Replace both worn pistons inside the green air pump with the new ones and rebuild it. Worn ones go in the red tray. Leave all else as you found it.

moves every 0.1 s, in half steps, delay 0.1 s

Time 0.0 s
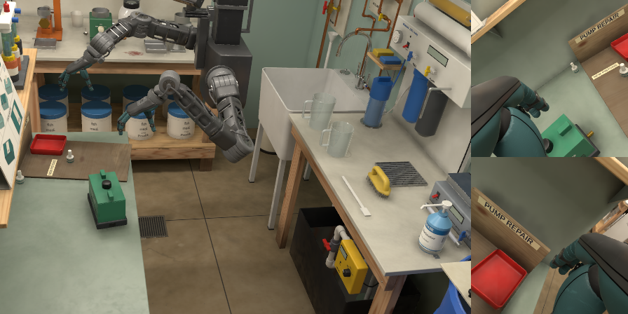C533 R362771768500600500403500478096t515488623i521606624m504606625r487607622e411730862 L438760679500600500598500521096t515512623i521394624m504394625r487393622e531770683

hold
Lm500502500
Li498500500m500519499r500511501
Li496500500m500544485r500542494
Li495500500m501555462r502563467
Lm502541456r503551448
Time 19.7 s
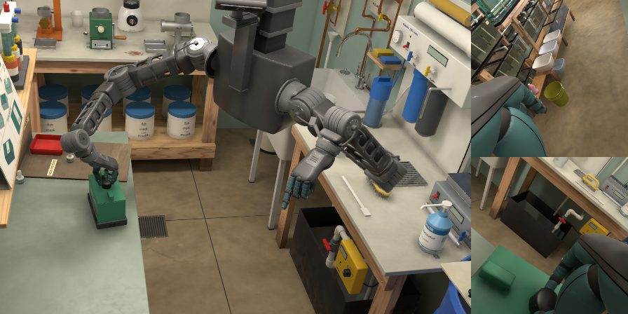C533 R417801650500600500594500533016t516525624i516567625m506545563r490543556e416736722 L565711535500600501568500574072t515512623i516395624m506456574r490460566e638721591

R502500498500602500500i500503500
R500502502500606500500e503490593
R500502502500606500500
R502500502500606500500
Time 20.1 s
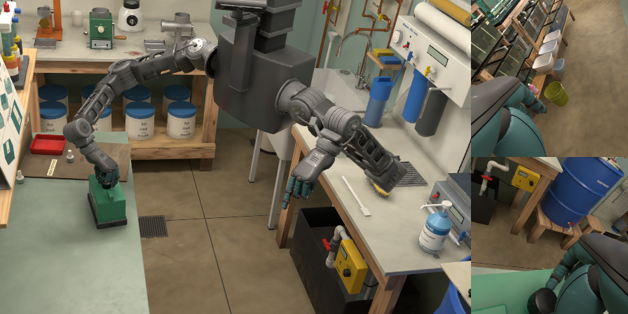C533 R417801650500600500595500470021t516521624i516570625m506545563r490543556e416736738 L565711535500600501568500574072t515512623i516395624m506456574r490460566e638721591

R502500500500600500500i500501500m500499504r500498504
R502500500498594502500
R500500500498586502500r500499503
R502500500498578500500m500500502r500500501
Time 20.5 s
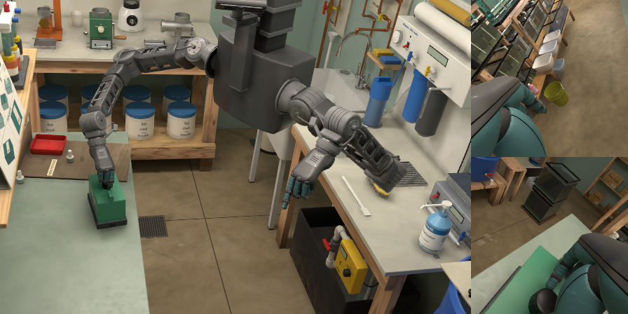C533 R417801650500600501543501410020t516522624i516571625m506544567r490541559e418731755 L565711535500600501568500574072t515512623i516395624m506456574r490460566e638721591

R502500498500574500500t500499500i500501500m500500503r500500503e514500533
R504500499500574500500t499499500m500500505r500499504e523528525
R504500499500576500500e535554519
R500498498500580502500m500500503r500500503e547578510
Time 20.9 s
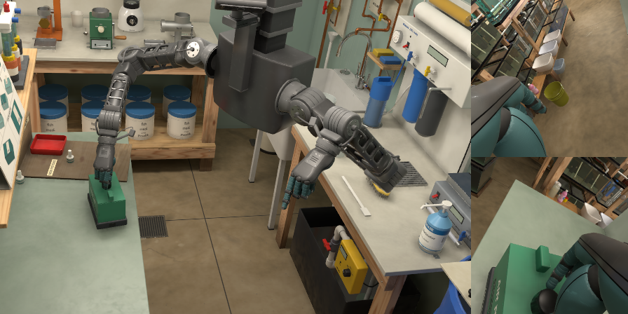C533 R417801650500600501489501401021t516521624i516572625m506544571r490541563e421731762 L565711535500600501568500574072t515512623i516395624m506456574r490460566e638721591

R496500499500590502500m500500502r500500502e554590495
R496500501500602502500m500500502
R498500500500606502500r500500501
R498500500500606502500
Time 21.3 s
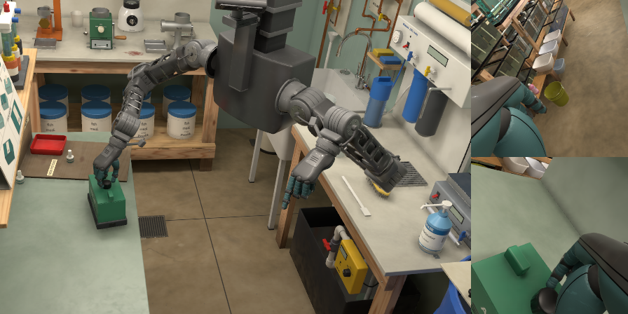C533 R417801650501600500428500430021t515521624i516572625m506543573r490540565e431748761 L565711535500600500568500574072t515512623i516395624m506456574r490460566e638721591

R500500500502606502500
R500500500502596500500e543566409
R502500498502558500500
hold
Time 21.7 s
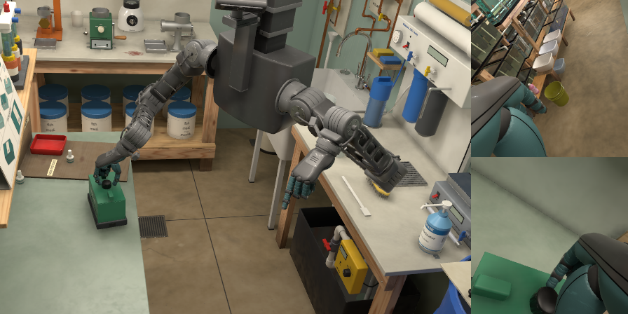C533 R417801650501600499400500494022t515521624i516572625m506544574r490541566e442765745 L565711535500600500568500574072t515512623i516395624m506456574r490460566e638721591

R502500500502504500500
hold
hold
R500500500502498500500t500505500i500496500
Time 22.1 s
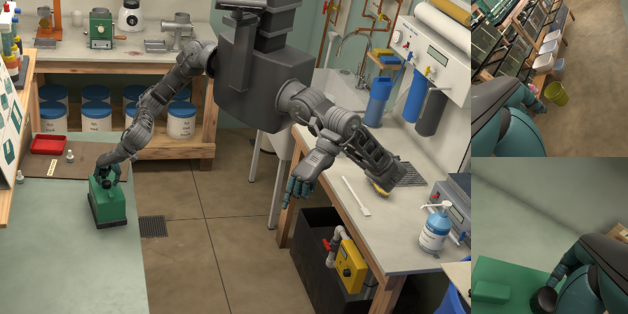C533 R417801650500600500400500498022t515521624i516572625m506544574r490541566e443767742 L565711535500600500568500574072t515512623i516395624m506456574r490460566e638721591

R500502500500496500500
R500502500500494500500i500501500
R500500500500488500500t500504500
R500500500500454500500t500503499i500495499
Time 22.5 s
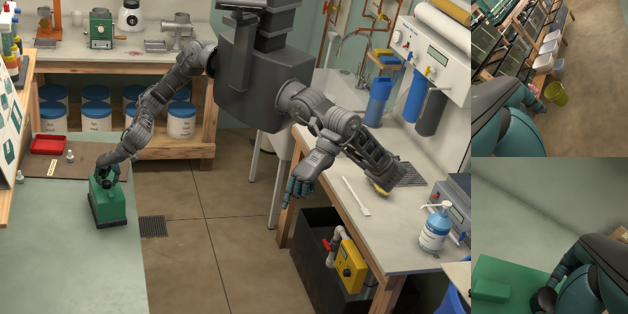C533 R417801650500600500400500495017t515525624i515572625m506544574r490541566e443767743 L565711535500600501568500574072t515512623i516395624m506456574r490460566e638721591

R500500500500418498500t500507498i500490498m500500497r500500498
R498500502500400498500t501511497i501486497r500500497e450422586
R500500500500394500500t500512497i502487497m500500497
R502498500498394500500m500500497r500500497
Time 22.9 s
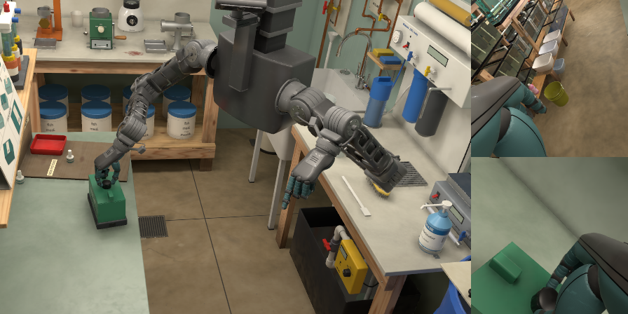C533 R417801650500600501420501440014t516527624i515569625m507544571r490541563e436757755 L565711535500600501568500573072t515512623i516395624m506456574r490460566e638721591

R502500500498396498500t500513497m500500497r500500497
R500500498498406498500m500500497e448412514
R500500498498416498500m500500497r500500497e448416495
R498500500500424498500e458434485
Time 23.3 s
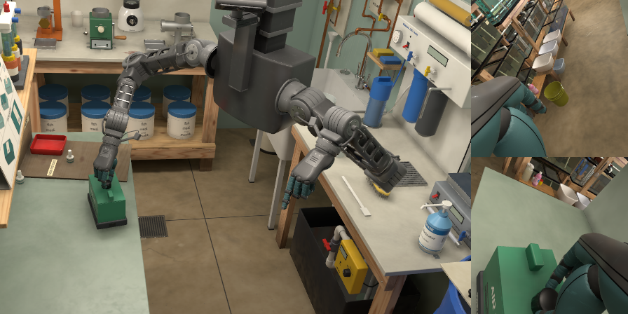C533 R417801650499600501481500402014t515527624i515568625m507544568r490541560e425738763 L565712535500600501568500573072t515512623i516395624m506456574r490460566e638721591

R498500500500428498500t500513497m500500497r500501497
R498500500500428498500
R500500498500422498500
R500500498500414498500m500501498r500501499
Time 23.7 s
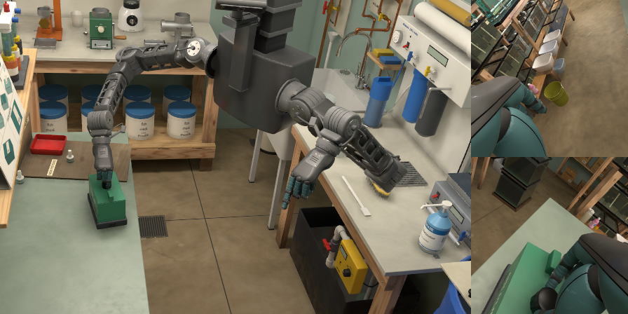C533 R417801650500600501528501404014t516527624i516568625m507544565r490541557e419730759 L565712535500600501568500574072t515512623i516395624m506456574r490460566e638721591

R500500498500406498500
R501500496500398498500
R503500496500394498500e488520408
R503500496500394500500
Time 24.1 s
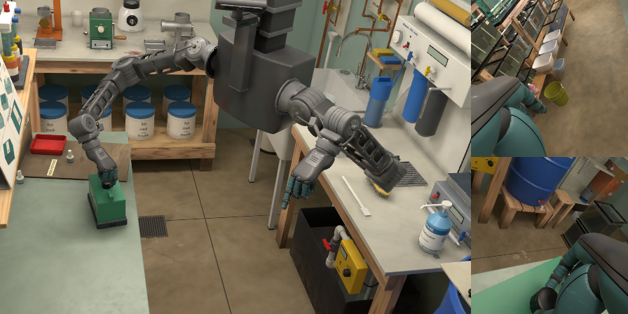C533 R417801651500600500587500451015t517526624i516568625m507545563r490542556e417736746 L565712535500600501568500574072t515512623i516395624m506456574r490460566e638721591

R503500496500394500500e491502404
R505500497502394498500
R505500497502406498500
R505500497502444500500
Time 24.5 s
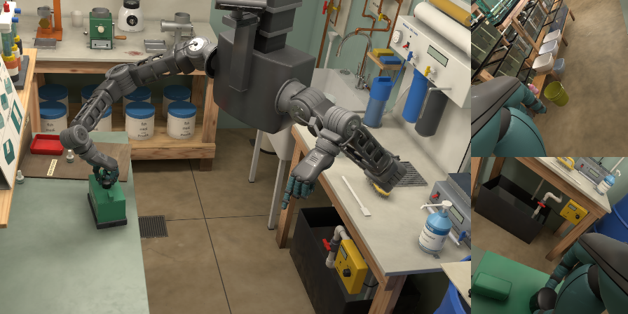C533 R416801650500600499597500524015t517526624i516568625m507545563r490542556e416737727 L565712535500600500568500574072t515512623i516395624m506456574r490460566e638721591

hold
R504500499502496500500t497514496i501490498r500501499
hold
Rt498509498i501493499
